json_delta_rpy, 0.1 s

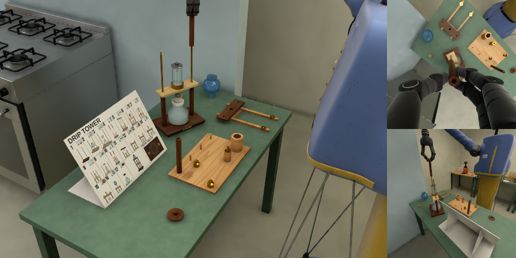R 816 -339 550, 0 0 -100, -57 82 0, 7, tips 0 -15 175, 15 16 177, -15 14 177. Base. Camera 11 1191 1136, 38 -73 -57, -89 -46 0

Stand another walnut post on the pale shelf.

{"arm": {"position": {"x": 1.7, "y": -1.6, "z": -13.6}, "rotation": {"roll": 0.4, "pitch": 0.4, "yaw": 0.0}, "grip": 0.00}}
